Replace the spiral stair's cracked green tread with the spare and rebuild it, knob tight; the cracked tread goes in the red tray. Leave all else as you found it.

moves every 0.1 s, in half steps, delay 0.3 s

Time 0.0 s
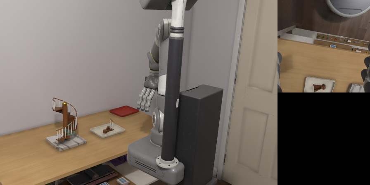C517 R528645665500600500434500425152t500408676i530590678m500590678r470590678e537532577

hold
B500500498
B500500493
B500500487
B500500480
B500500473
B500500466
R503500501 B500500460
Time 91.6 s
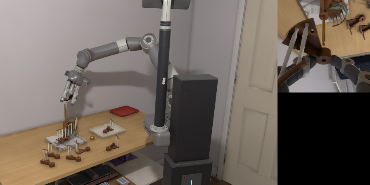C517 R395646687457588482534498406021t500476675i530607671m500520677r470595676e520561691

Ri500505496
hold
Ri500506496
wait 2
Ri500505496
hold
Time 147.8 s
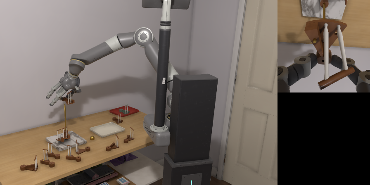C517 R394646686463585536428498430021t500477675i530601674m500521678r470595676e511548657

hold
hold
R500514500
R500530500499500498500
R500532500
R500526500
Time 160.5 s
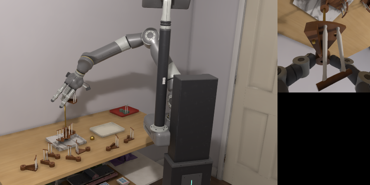C517 R395648686450586511476499403021t500475675i530596676m500519677r470603674e521552679

R500550500
R500566500
R501578502e470528509
R500588500
R500590500
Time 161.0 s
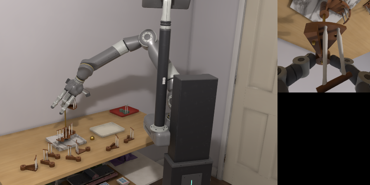C517 R395659686450586512476499403021t500475675i530596676m500519677r470603674e517554680

R500584500
R500568500
R500548500
R500528500
R500512500
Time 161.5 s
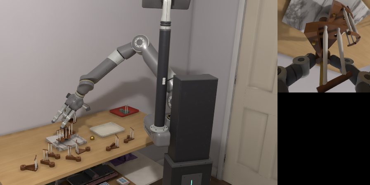C517 R395682686450586512476499403021t500475675i530596676m500519677r470603674e508562680

hold
hold
hold
R499508503503500505500
R501512502504500509500
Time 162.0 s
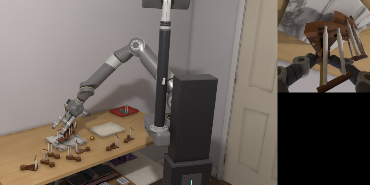C517 R395689686450586512476499403021t500475675i530596676m500519677r470603674e504565679

R500510500
R500508500499500503500
R501508502
R500508500
hold
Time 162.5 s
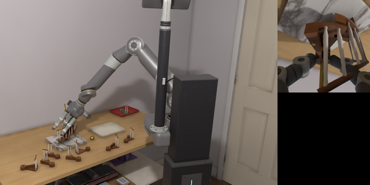C517 R395691686446583513477500403021t500475675i530596676m500519677r470603674e501563673

hold
hold
Rt500511496m500482493r500503498
Rt500501500m500499500r500501500
Rt500498500m500501500
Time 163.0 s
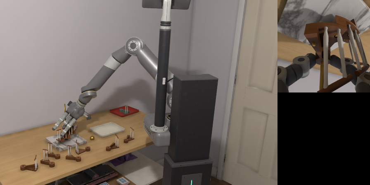C517 R395692686446583513477500403021t500475675i530596676m500519677r470603674e500563671

Rt500497500m500502500
Rt500496500m500503500r500501500
R498498501t500492500i500508496m500510500r500506496
R500480500t500488501i500517490m500515500r500512492
R504462499500502500500t500492501i500520487m500512500r500516488
R521442495500514500500i500516489r500514490
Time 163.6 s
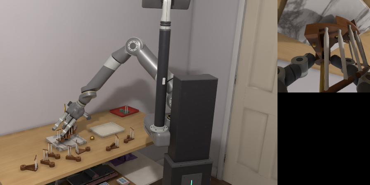C517 R395692686446583513477500403027t500472675i530596676m500522678r470604673e500563671

R539426490499528498500t500498500i500513490r500507495
R554414487499542498500i500509493r500505496
R565414492501554497500t500499500r500505495
R569422495501564497500r500505496
R565432497501570497500i500501499r500505496
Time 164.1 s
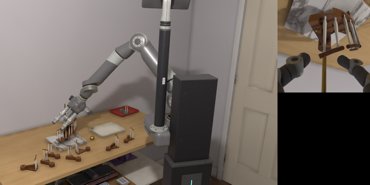C517 R399680686448583518466499406051t500462676i530619662m500536678r470618663e507555668

R562444499501574497500
R559452501501576497500
R555460503499576498500
R552468506499578498500
R549472508501578497500
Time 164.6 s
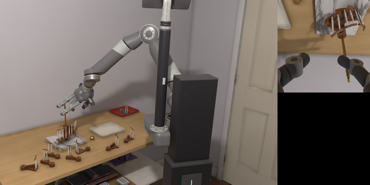C517 R417660685467584544419499441052t500461676i530624657m500537678r470623659e519543650

R548478506499578496500
R547480509499580498500
R546484510499580498500e465522512
R545486513499578498500
R545490513499578498500
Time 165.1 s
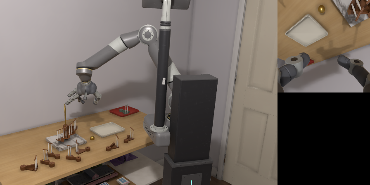C517 R432651687504585553400499509052t500461676i530624657m500537678r470624657e515544646

R545492513499578498500
R546496515499578498500
R547498516499578498500
R548500518499578498500
R547502516500578500500
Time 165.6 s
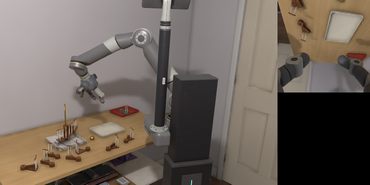C517 R445647689538585536433499574052t500461676i530624657m500537678r470624657e508549650

R548506518500578500500
R551508518498578501500
R551510518498576501500
R551514518498576501500
R553520517498576501500
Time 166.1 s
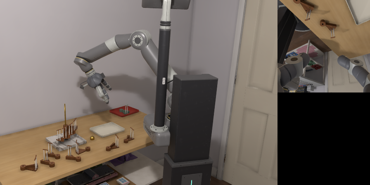C517 R459648693552586500501499600052t500461676i530624657m500537678r470624657e507551658

R553524517500576500500
R553528517501576502500
R554534516501576502500
R554542516501574502500
R553554517501574502500
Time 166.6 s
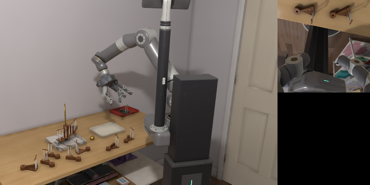C517 R472653697538586465568500573052t500461676i530624657m500537678r470624657e515549665

R552564516501572502500
R548576514503568501500
R543588510503564501500
R532594508503556501500
R524592508503546501500
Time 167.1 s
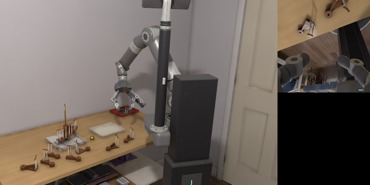C517 R486666701505586449599500511052t500461676i530624657m500537678r470624657e523546670

R515580504503534501500
R507562500503524501500
R503534498502512499500
R502510499502504499500
R500500500
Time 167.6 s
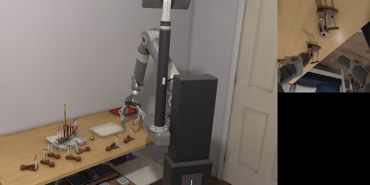C517 R493690703481586453593500462052t500461676i530624657m500537678r470624657e522551679

hold
R500502500t500504500m500496500
R497512492t500505500
R493524483m500496500
R488542472t500505500m500496500
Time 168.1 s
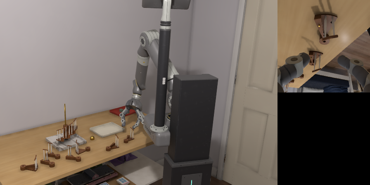C517 R494695703479587455590500457052t500461676i530624657m500537678r470624657e520553680

R484558465501502502500t500505500m500496500
R484566470t500505500m500496500
R491564480t500505500m500496500
R495550489t500505500m500496500
R499534496t500504500m500496500
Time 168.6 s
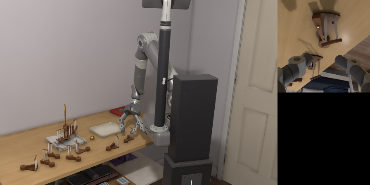C517 R491704697478587455590500456040t500468676i530624657m500531678r470624657e516557683

R502516499t500504500m500496500
Rt500504500m500496500
R500500500t500504500m500496500
Rt500500501m500499500
Rt500508497i500497503m500487495r500497502
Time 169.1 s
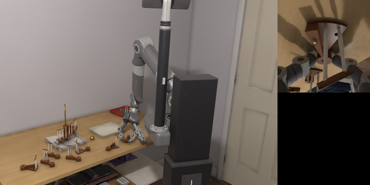C517 R490716695478587455590500456028t500474676i530624657m500525678r470624657e512565688

Rt500517493i500493506m500474489r500494505
Rt500523490i500493506m500466484r500493506
R500498500i500492506r500492506
R500484500500498500500t500522491i500492506m500467485r500492506
R496466501500494500500i500492506r500492506
R482444498500478500500i500492505r500492505
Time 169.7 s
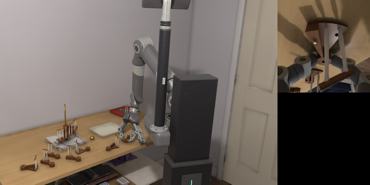C517 R490716695478587456590501456021t500477675i530618662m500522677r470619662e512565688

R464432497499460498500i500492505r500492505
R446428498499444498500i500492505r500492505
R436432498500432500500i500492505r500492505
R436440495499426498500
R441450494499424498500
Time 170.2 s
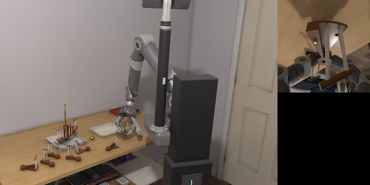C517 R485703694488587452597500476021t500478675i530606671m500522677r470606671e512559681

R443458495497422499500
R451464495497422499500
R453466495500422500500
R456470491500420500500
R458472492499420498500
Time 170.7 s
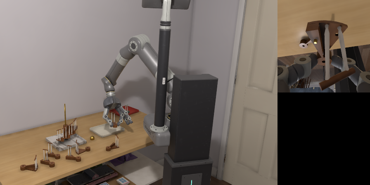C517 R470688693522587455589500545021t500478675i530599675m500522677r470599675e505560673

R464476493501428497500
R478486496502456499500
hold
hold
hold
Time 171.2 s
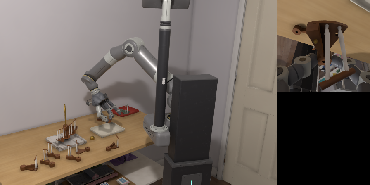C517 R459681692546587480539500592021t500477675i530599675m500522677r470599675e497563666

R487490495500468500500
R473478492500434500500
R464474490500422500500
R468478492500420500500
R471478493502422499500
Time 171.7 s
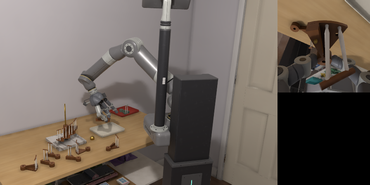C517 R457679692549587489521500598021t500478675i530599675m500522677r470599675e496563664

R470478491502422499500
R471478493500422500500
R474478494500422500500
R475478495501424502500
R474478494501424502500
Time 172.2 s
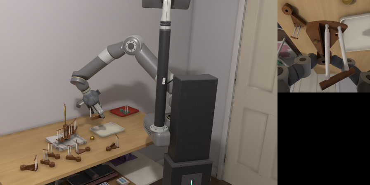C517 R448673691543586526449500586021t500478675i530599675m500522677r470599675e497558654

R474478494501422502500
R475478495501422502500
R474478498500424500500
R472478497500424500500
R470478499501424502500
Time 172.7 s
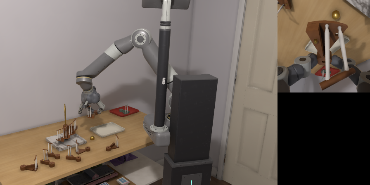C517 R440667690513587548404500528021t500478675i530599675m500522677r470599675e508549647

R470478499499424503500
R468476500498424501500
R468476502498426501500
R468478502498434501500
R469480504498442501500
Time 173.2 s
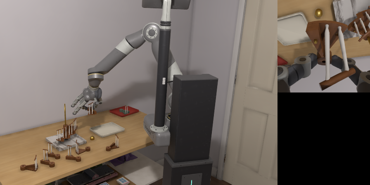C517 R431661689477586545411500455021t500478675i530599675m500522677r470599675e522540648

R469480504498448501500
R466480504498450501500
R465480502498452501500
R462480504498452501500
R453476503498448501500
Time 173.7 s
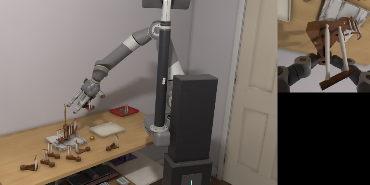C517 R422655688456587525451500413021t500478675i530599675m500522677r470599675e531538655

R442472500496444501500
R433468502496444501500
R425470503497448502500
R431480498498458501500
R450496498498472501500
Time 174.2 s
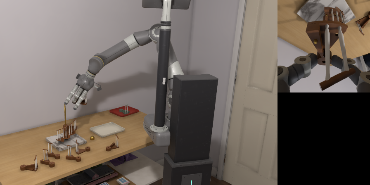C517 R409649688450587500499500400021t500478675i530599675m500522677r470599675e532545676

R470502499498484501500
hold
hold
R502500499
hold
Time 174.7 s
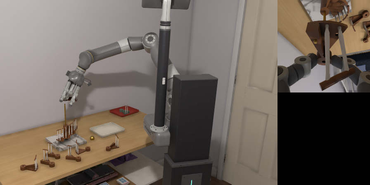C517 R395646687452587485528499404021t500478675i530599675m500522677r470599675e523559692

R500510500
R498524501499502503500
R497532499
R500530500
R500530500
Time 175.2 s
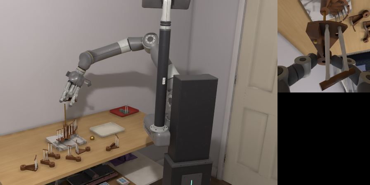C517 R395647687452586485528499404021t500478675i530599675m500522677r470599675e523560692

R501540502
R500560500
R500580500
R500592500
R499596498
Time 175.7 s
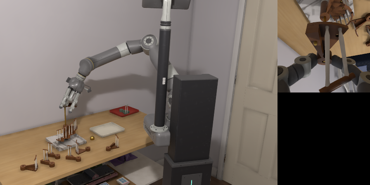C517 R395658687451586485527499404021t500478675i530599675m500522677r470599675e521563694

R500584500
R500562500
R500536500
hold
R499502498
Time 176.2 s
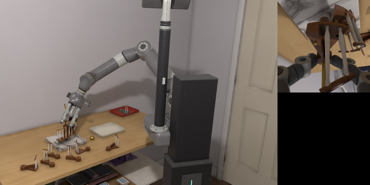C517 R395681687451586485527499404021t500478675i530599675m500522677r470599675e515572699

hold
hold
R500506500499500506500
R502512499498502511500
R502512499498502508500
R500508500
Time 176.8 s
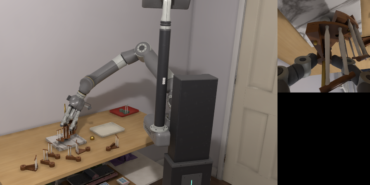C517 R395685687451586485527499404021t500478675i530599675m500522677r470599675e513574699

R499508498
R499508498
hold
hold
R500492500
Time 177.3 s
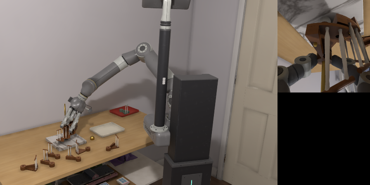C517 R395687687446583485527500404021t500478675i530599675m500522677r470599675e514575701

R500482500
R499482498499498503500
R499490498499498506500
R500502500
R500508500
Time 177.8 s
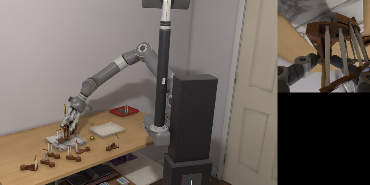C517 R395686687446583485527500404021t500478675i530599675m500522677r470599675e515575701

R499512498
R499514498499500503500
R500510500
R500508500
hold
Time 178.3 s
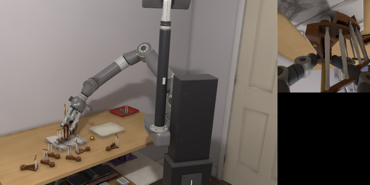C517 R395686687445582484527500404021t500478675i530599675m500522677r470599675e516576702

hold
Rt500517493m500475490
Rt500506498m500491497
Rt500499500m500501500
Rt500498500m500502500
